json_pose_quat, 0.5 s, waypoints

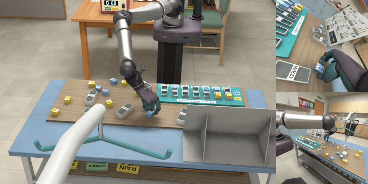R 654 -72 47, -1 0 -100, 37 93 0, 31, tips 15 24 124, 24 70 125, 6 70 125, -10 41 65, -22 39 59. Base. Camera 1992 23 1037, -83 -10 -55, -11 99 0
{"arm": {"position": [0.654, -0.072, 0.047], "rotation": [0.003, -0.189, -0.982, -0.001], "gripper": 0.031, "thumb": [0.015, 0.024, 0.124], "index": [0.024, 0.070, 0.125], "middle": [0.006, 0.070, 0.125], "ring": [-0.010, 0.041, 0.065], "little": [-0.022, 0.039, 0.059]}, "base": [0.000, 0.000, 0.000]}

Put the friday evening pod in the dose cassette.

{"arm": {"position": [0.653, -0.071, 0.040], "rotation": [-0.001, -0.185, -0.983, -0.002], "gripper": 0.009, "thumb": [0.015, 0.025, 0.124], "index": [0.024, 0.061, 0.125], "middle": [0.007, 0.065, 0.125], "little": [-0.021, 0.039, 0.058]}}
